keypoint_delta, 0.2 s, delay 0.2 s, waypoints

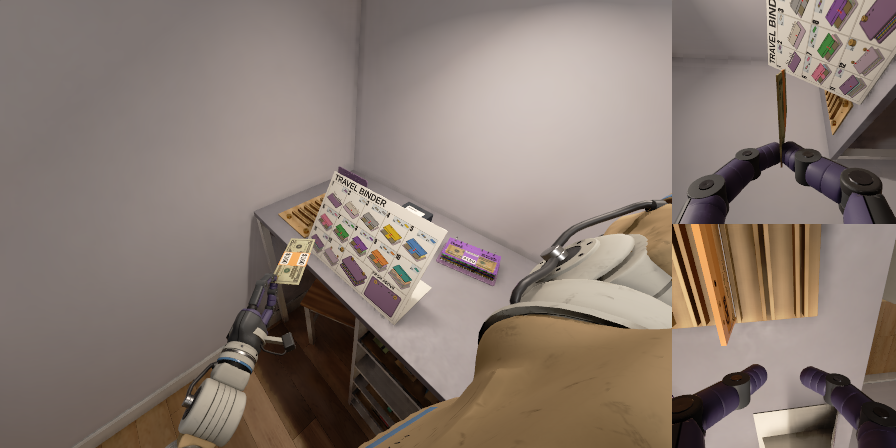R 411 503 286, -20 98 7, -80 -12 -59, 24, tips 0 -21 146, 0 20 147. L -136 441 342, 16 3 99, 8 100 -5, 0, tips 0 4 145, 0 -7 146. Base. Head -40 39. Camera 669, 0 63 78, 100 0 0

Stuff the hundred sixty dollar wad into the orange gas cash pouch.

R578524470517498507527507507t500499500i500500500 L500500499t500471479i500542467 B499500500 E501500
